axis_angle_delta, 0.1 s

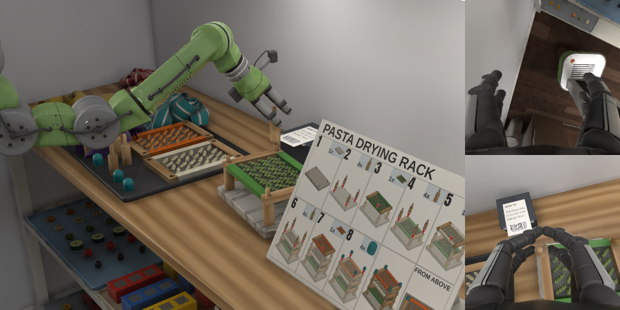R 613 -560 180, 51 -34 -79, -56 -83 0, 0, tips 18 -6 146, 18 7 146, -18 16 146, -18 -20 147. L 246 436 68, 0 0 -100, 0 -100 0, 126, tips 18 74 147, 18 -74 147, -18 -74 147, -18 74 147. Base. Camera -744 -1438 803, 73 55 -41, 58 -81 -5

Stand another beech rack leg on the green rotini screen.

right position: 0.0 -0.1 -0.1; rotation: 0.99 -0.14 0.00 0.4; gripper: 0.0; thumb: 0.0 0.2 -0.1; index: 0.0 -0.4 -0.2; middle: 0.0 -0.4 -0.2; ring: 0.0 0.5 -0.2
left rotation: -0.44 -0.90 -0.01 0.1
base: 0.0 0.0 0.0
